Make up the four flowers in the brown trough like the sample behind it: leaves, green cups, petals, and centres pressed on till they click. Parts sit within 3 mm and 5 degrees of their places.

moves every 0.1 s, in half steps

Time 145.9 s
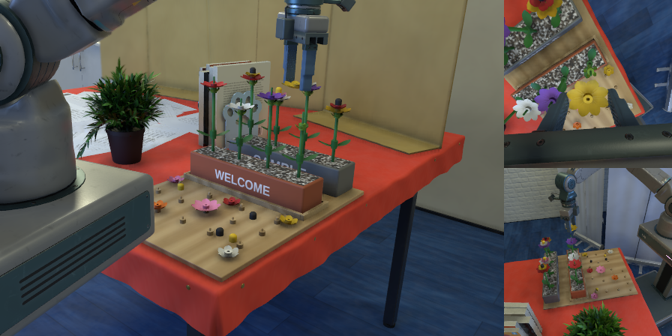C520 R525547487498600499543500409053e513473402

R518562501500490498500e520540503
R504538501500494498500e512524500
R500512500
hold
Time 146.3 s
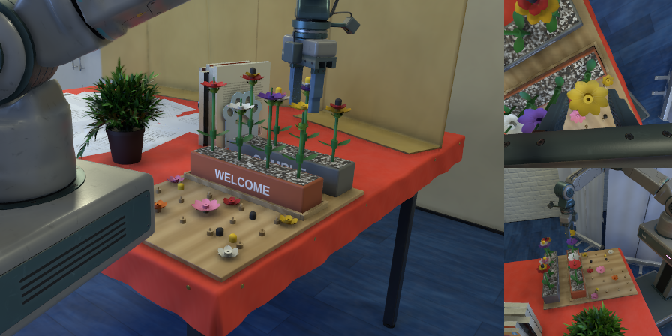C520 R527555487499600499547500412053e516479403

hold
R500502500
R500504500
R500510500
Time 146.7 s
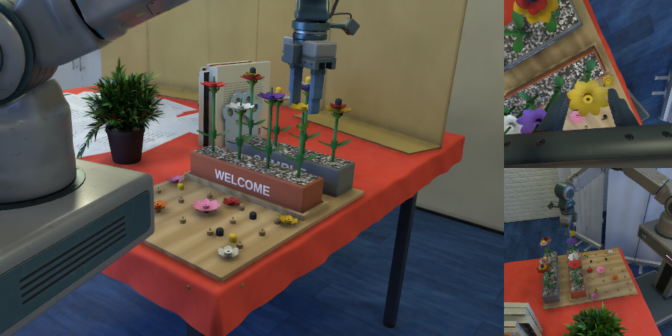C520 R527556487499600499547500412053e516479403

R500512500
R500508500
hold
hold
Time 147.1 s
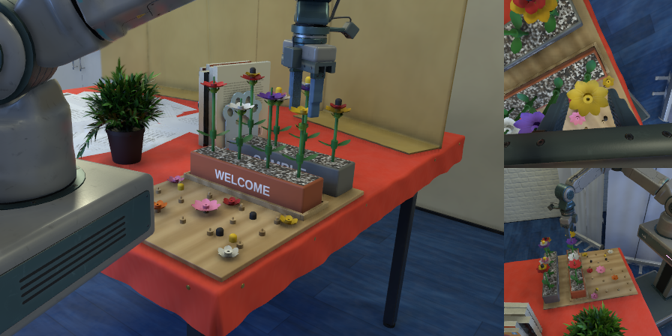C520 R527557487499600499547500412053e516480403

R500520500
R500536500
R498528500
hold
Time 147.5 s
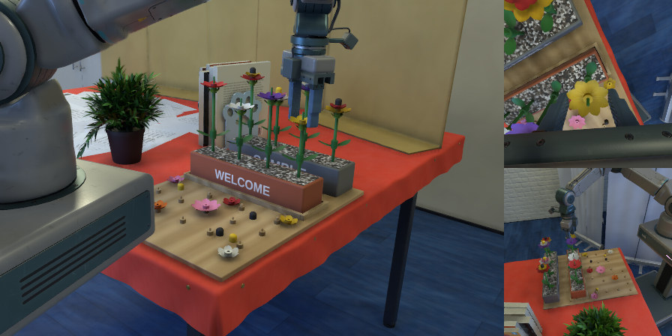C520 R527562487499600499547500412054e517482404

R500500500500500500508
hold
hold
hold
hold
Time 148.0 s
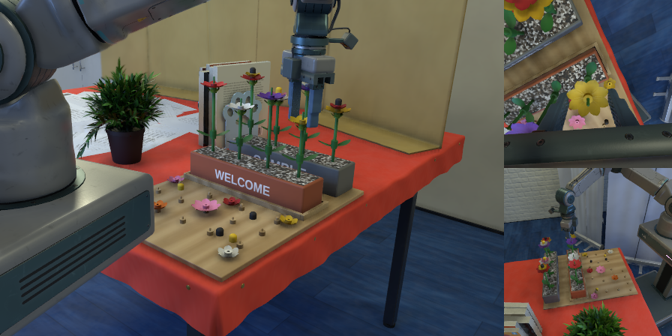C520 R527562487499600499547500412053e517482404

R500500500500500500510
R500500500500500500509
hold
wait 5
R497480495
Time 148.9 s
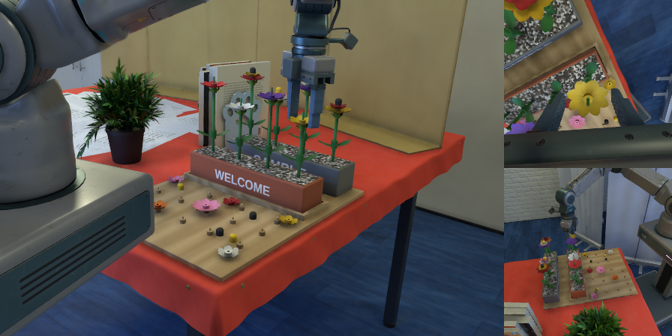C520 R527562487499600499547500412062e517482404

R490462484500500500482
R474468460
R456488433500498500500
R446506415500496500500e488474421
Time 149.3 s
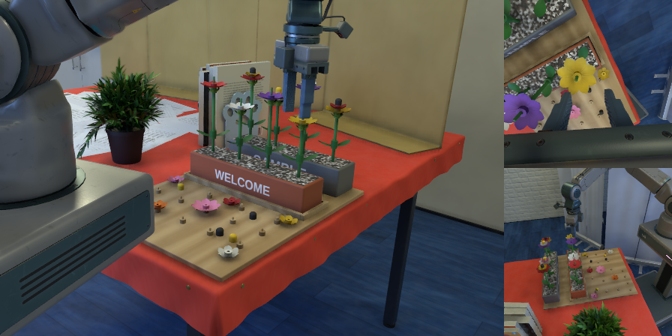C520 R523557481499600499547500412044e515475395

R441520406500496500500e486480417
R440532404500496500500e484484421
R440538406500496500500e483488427
R441546410500496502500
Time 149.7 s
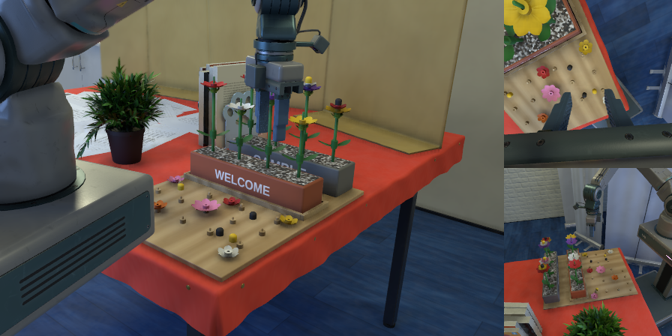C520 R509563458500600500551500414044e511471378

R446556415500494502500
R451568422
R458580433500496500500e507528471
R467594448500496500500e522550487
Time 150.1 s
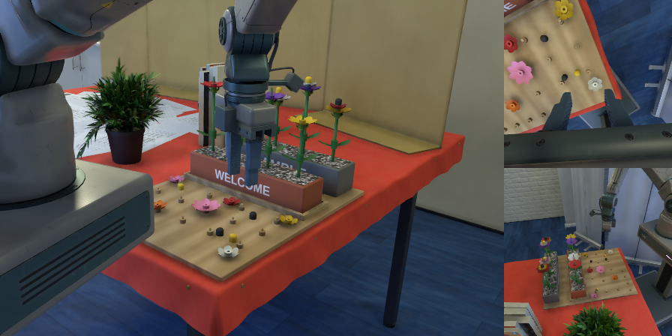C520 R498577442500600500554500416044e510474368

R475600462500496500500e530564501
R485588478
R493566491498498500500
R498536498
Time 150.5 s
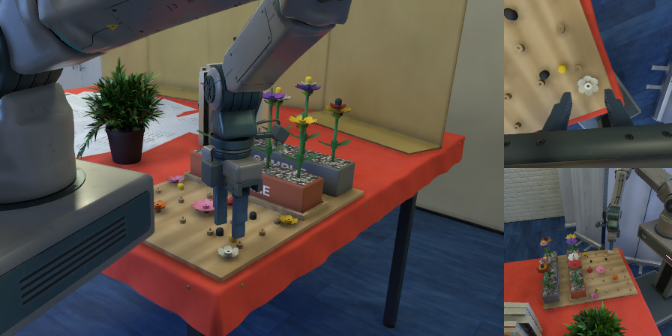C520 R494596436500600500555500417044e516486369

hold
hold
hold
hold
hold
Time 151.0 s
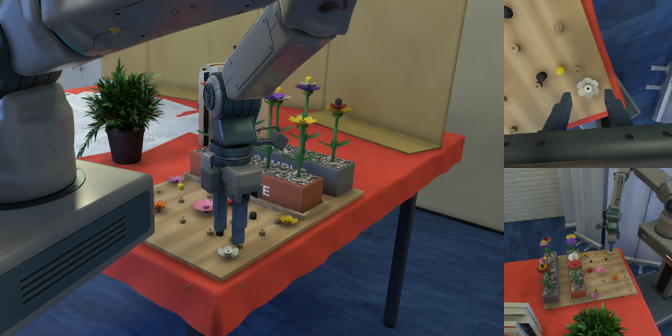C520 R494598436500600500556500417044e517488369

R500520500
R500538500
R500542500
R500532500
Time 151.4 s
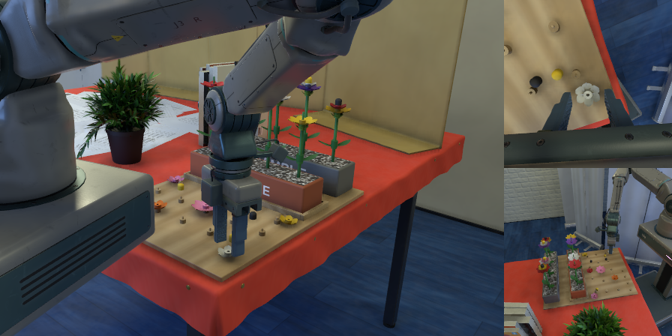C520 R494604436500600500556500417044e519493371

R500518500
hold
R500500500
R500498500500500500486
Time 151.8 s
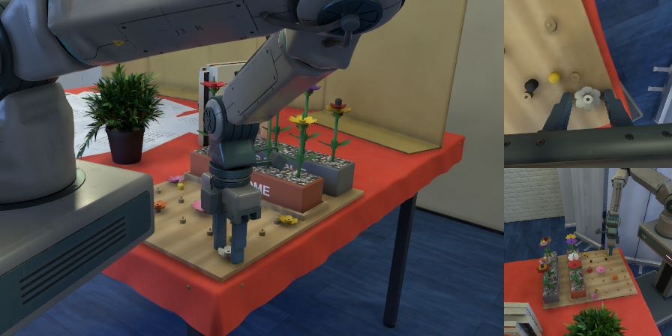C520 R494606436500600500556500417044e520495371

hold
R500500500
hold
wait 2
R500474500
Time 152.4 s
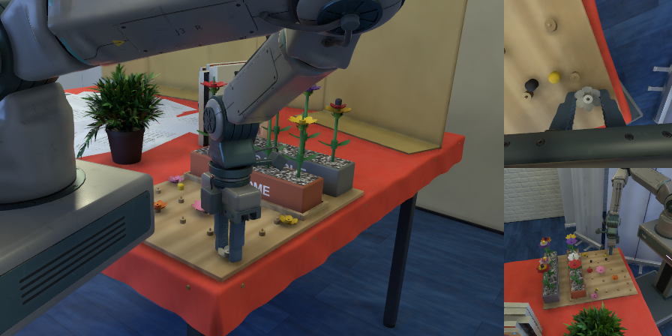C520 R494606436500600500556500417033e520495371

R499446504
R502418512500504500500
R507400523500506500500
R510396538500508500500
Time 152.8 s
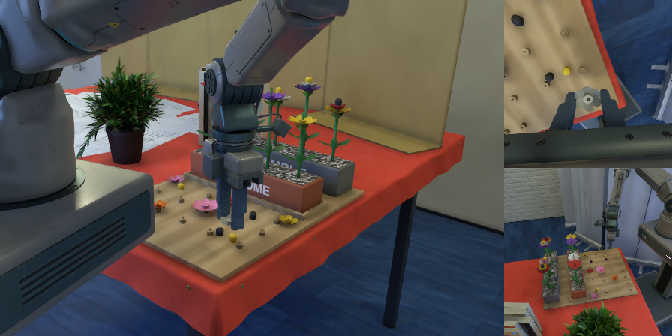C520 R495590439500600500554500416033e515482370

R514400553500508500500
R518408567500508502500
R521414576500508502500
R522422584500510500500
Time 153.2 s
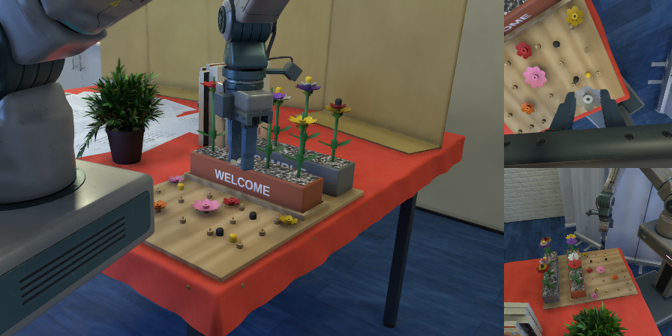C520 R499569452500600499548500412033e511471376

R525430589500510500500e501486559
R526436593500510500500e504496563
R526440595500510500500e504498569
R526444597500508500500
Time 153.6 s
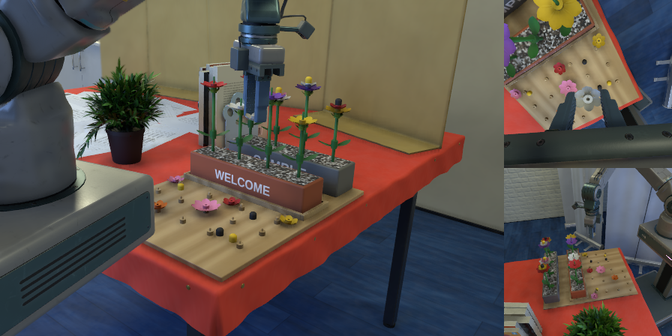C520 R504556469499600499542499409033e511469390

R526448597500508500500
R527454599500508500500
R528464597502506498500
R521490574502504498500
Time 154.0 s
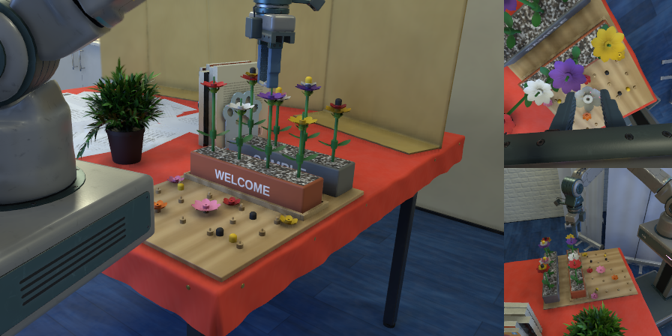C520 R510545491499600499537499407033e510470408

R513512545500504498500
R507512519
R503504507
hold
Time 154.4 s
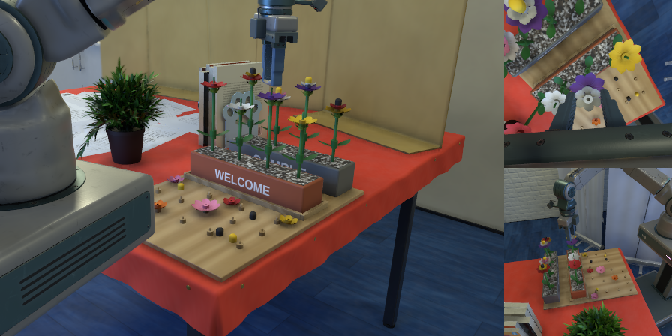C520 R512546499500600499535499406033e510472414

hold
R500504500
R498506500
R498510500
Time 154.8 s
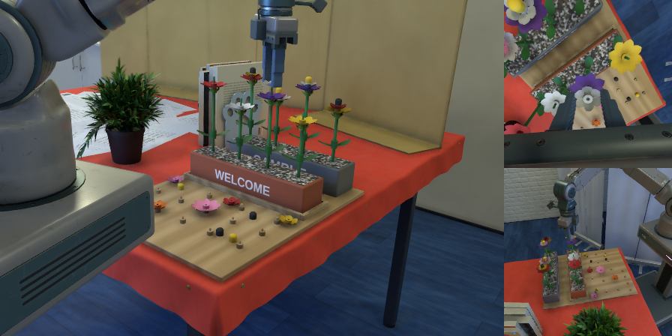C520 R512547499500600499535499406033e510472414

R500512500
R500508500
hold
hold
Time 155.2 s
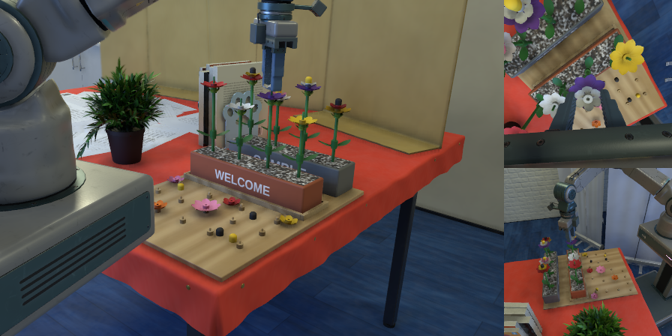C520 R512549499500600499535499406033e511473414

R500512500e508512499
R500522500
R500516500
hold
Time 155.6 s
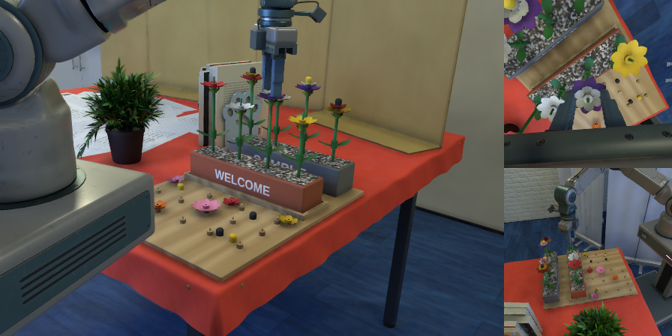C520 R512552499500600499535499406033e512475415

hold
R500502498500500502509
hold
hold
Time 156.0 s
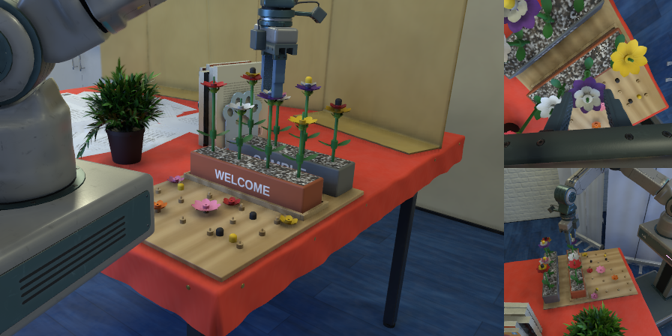C520 R512552499499600499535499406042e512475414

hold
hold
hold
R498478500500496500500
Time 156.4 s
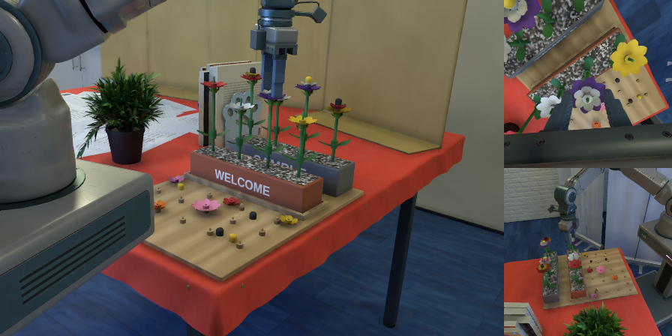C520 R512552499499600499535499406042e512475414

R491458495500492498503
R471458477500484498503
R451474460500474500500
R437500450500464502500
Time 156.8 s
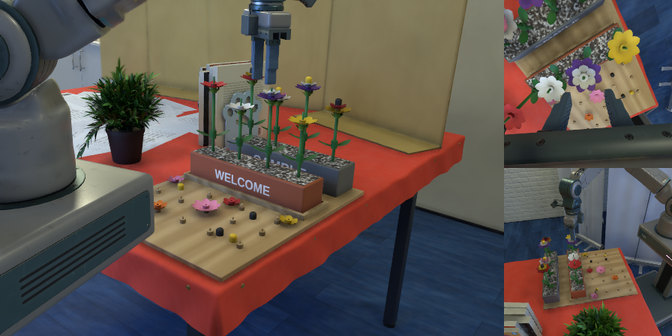C520 R506544495500600499546499411045e510470409

R430526445500458500500
R440558456500452500500e516522474
R458582471500450502500e527546494
R478596485500450502500e529556508
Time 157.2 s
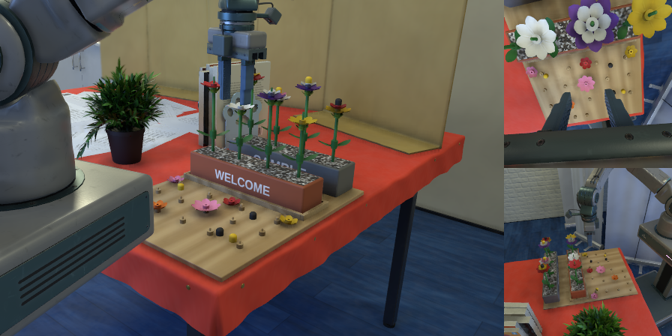C520 R494555485500600500574500432045e513473404

R487600494500450500500e528560514
R492602499500450500500
R499606504500450500500e516552531
R503608509500452500500e506536541
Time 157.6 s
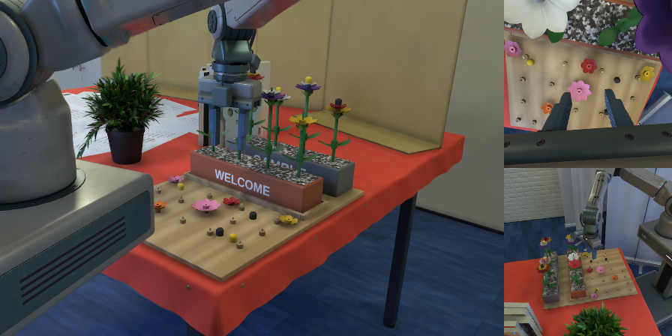C520 R492578485500600499594500465045e518486409

R505602509500458498500e497522548
R507584507500470498500e498522538
R505558505500480500500e503528523
R504530503
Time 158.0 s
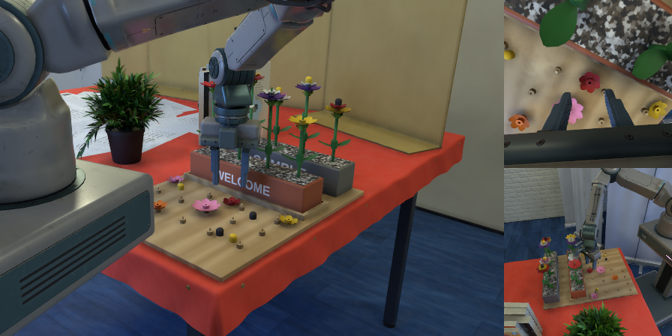C520 R493596487500600499599500489045e518492417

hold
hold
hold
hold
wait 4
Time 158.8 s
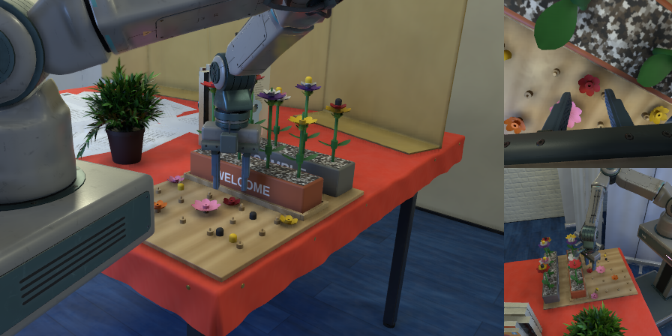C520 R493598487500600499599500489045e518493417

R501518504
R503538507
R503542505
R506532503e498508516
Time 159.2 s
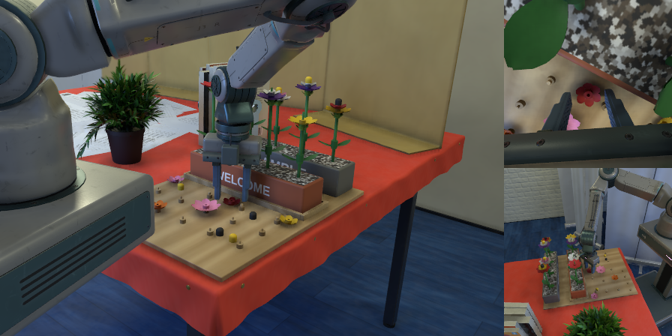C520 R494605488500600499599500489045e519497419

R502518502e496496512
hold
hold
R500500498500500500485
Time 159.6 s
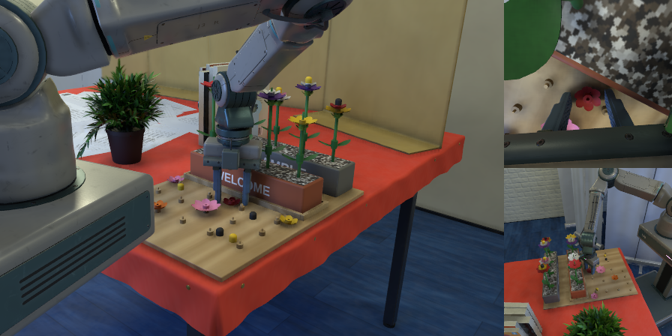C520 R494606488500600499599500489043e518497421

hold
R500500500
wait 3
R496476497500500500496
R495448493500500500508
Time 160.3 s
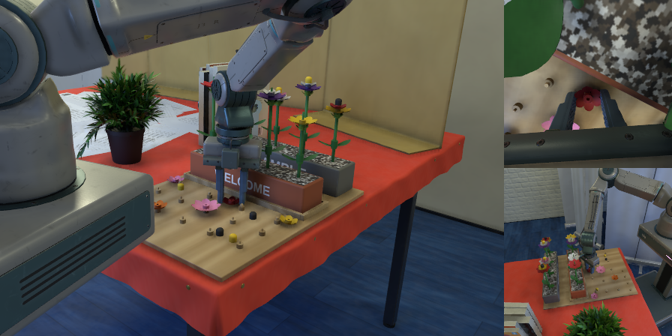C520 R494606488500600499599500489033e518496421

R496418489
R496400489500502500500
R498390490
R502388488500502502500
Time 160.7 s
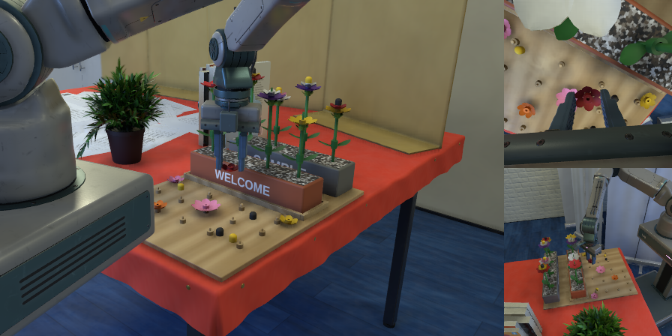C520 R493584486500600500599500489033e515482413

R510388489500502502500
R519390493500504500500
R535396497
R555408500498502500500
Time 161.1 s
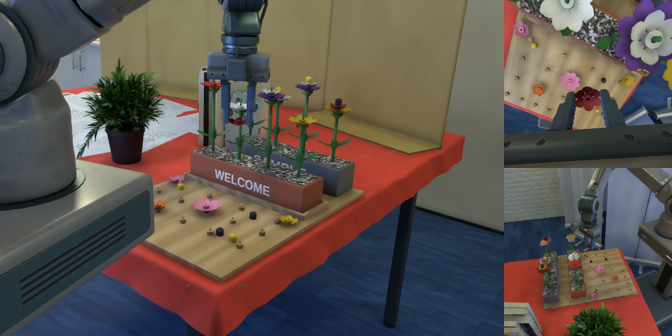C520 R497560484500600500599500487033e511469404

R578432506500502500500
R597456513500504500500
R605482516
R601504515500502500500e521538511
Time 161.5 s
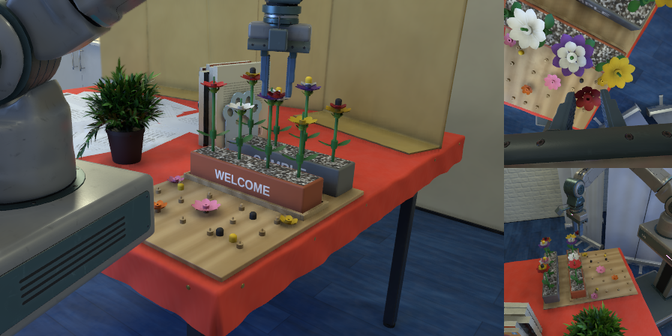C520 R517549486499600500599501485033e511470401

R571524511e521540511
R540534506
R516524502
R504510501
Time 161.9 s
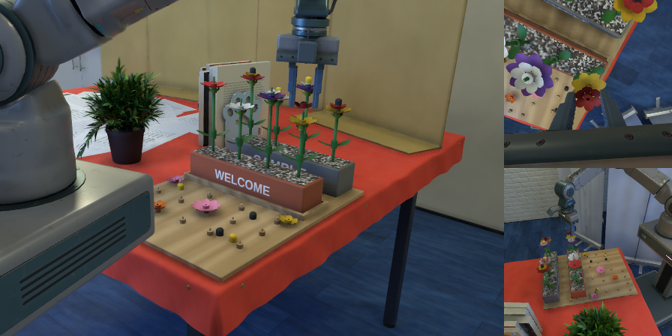C520 R527555487499600500599501484033e515476403

hold
hold
R500502500
R500506500
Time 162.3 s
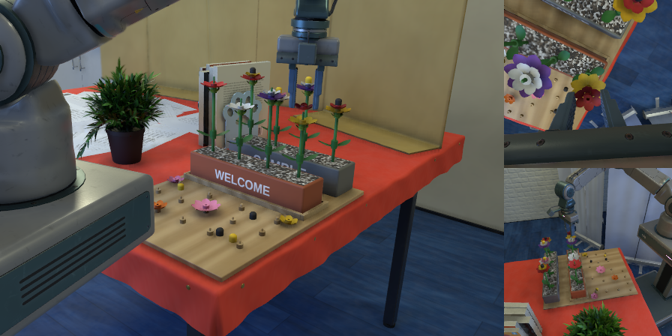C520 R527555487499600500599501484033e515476403

R500510500
R498512500
hold
R500502500
